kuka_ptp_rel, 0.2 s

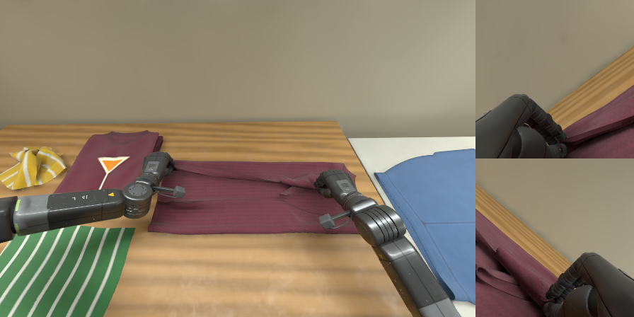R joints -9 33 -3 126 -164 43 -162, 445 -262 841, 47 7 -88, 87 13 48, 0, tips 14 36 125, 20 51 126, 4 49 127, -12 47 122, -28 49 109. L joints 68 56 -104 110 -21 -58 110, 538 243 830, 56 0 -83, -83 0 -56, 0, tips 15 -36 125, 23 -51 126, 4 -50 126, -12 -47 122, -28 -49 109. Torso joints 284. Base. Head 0 46. Camera 94 0 1372, 66 0 -75, 0 -100 0

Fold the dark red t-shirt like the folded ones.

L: PTP_REL {A1 -0.37, A2 0.39, A3 0.00, A4 0.78, A5 -0.39, A6 -0.49, A7 0.01}
